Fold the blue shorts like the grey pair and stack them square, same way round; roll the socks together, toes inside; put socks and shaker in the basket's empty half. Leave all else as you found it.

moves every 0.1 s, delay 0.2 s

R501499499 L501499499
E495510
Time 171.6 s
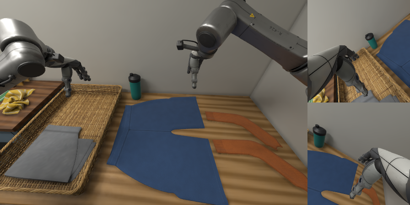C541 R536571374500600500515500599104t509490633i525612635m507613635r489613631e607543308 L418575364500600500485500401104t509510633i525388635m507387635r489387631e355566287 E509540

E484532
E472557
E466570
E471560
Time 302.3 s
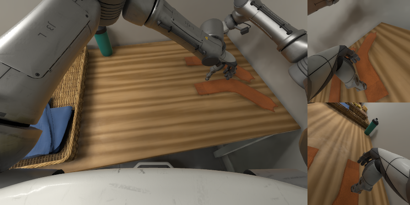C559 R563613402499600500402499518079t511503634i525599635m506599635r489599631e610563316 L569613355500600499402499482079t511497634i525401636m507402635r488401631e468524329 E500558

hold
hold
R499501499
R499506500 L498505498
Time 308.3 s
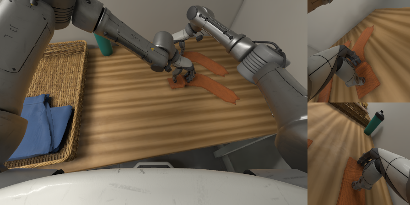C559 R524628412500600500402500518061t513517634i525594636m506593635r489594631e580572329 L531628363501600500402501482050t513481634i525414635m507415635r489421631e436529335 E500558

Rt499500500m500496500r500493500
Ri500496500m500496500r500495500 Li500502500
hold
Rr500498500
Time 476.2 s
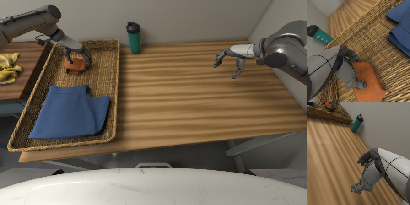C559 R577608360500600500441500581078t511504634i525597636m506598635r489598631e642574269 L388630396480598497403480489072t511493634i525405635m506405635r489405631e377550315 E500558

L494491498504500496500t498511500i500489500m500489500r500489500
L494491498504500495500t498511499i500489500m500489500r500490500
L494491499505500495500t499508499i500495501m500491500r500491500
L493493499505500495500i500496499
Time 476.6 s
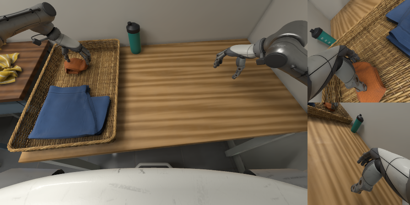C559 R577608360500600500441500581078t511504634i525597636m506598635r489598631e642574269 L387627396484599502402485488093t510504634i525394635m506394635r488394632e374549312 E500558

L492495499505501495500
L490497498505501494500
L490499498505501494500i500499500
L489500499505500494500
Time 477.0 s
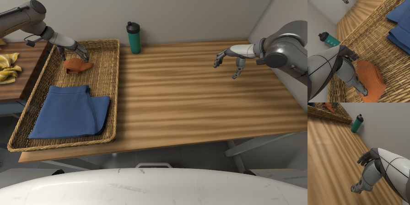C559 R577608360500600500441500581078t511504634i525597636m506598635r489598631e642574269 L384625397492599509401493488104t509510633i525388635m507387635r488387632e371550309 E500558

L488499499505500494500
L488499499505501494500
L489499499505501494500
L492500498505501494500
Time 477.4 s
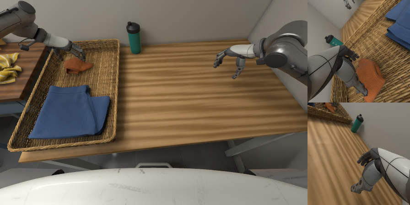C559 R577608360500600500441500581078t511504634i525597636m506598635r489598631e642574269 L379625397501599517401503488104t509510633i525388635m507387635r488387632e369553307 E500558

L494500498505501494500
L496503498504501495500
L498508498503501497500
L500512499503501498500
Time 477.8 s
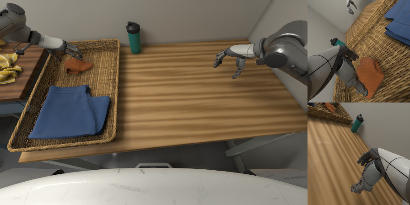C559 R577608360500600500441500581078t511504634i525597636m506598635r489598631e642574270 L376625397510597524401512490104t509510633i525388635m507387635r488387632e369556307 E500558

L500515498503501498500
L500516498503500498500
L500514498502500498500
L500508498
